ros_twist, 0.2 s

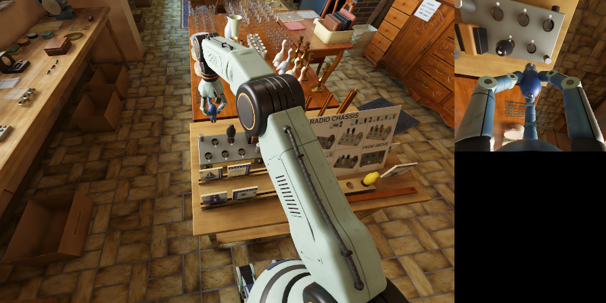R 642 177 247, 1 1 -100, 33 94 1, 30, tips 0 -22 146, 19 11 146, -21 12 146. Base. Camera 44 200 769, 58 -8 -81, -14 -99 0

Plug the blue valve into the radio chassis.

twist: {linear: {x: 0.017, y: 0.030, z: -0.125}, angular: {x: -0.02, y: 0.01, z: 0.18}}
gripper: {position: 0.015}
thumb: {thumb_x: 0.000, thumb_y: -0.007, thumb_z: 0.003}
index: {index_x: 0.007, index_y: 0.002, index_z: 0.007}
middle: {middle_x: -0.007, middle_y: 0.003, middle_z: 0.005}
cmd_vel: {linear: {x: 0.000, y: 0.000}, angular: {z: 0.00}}
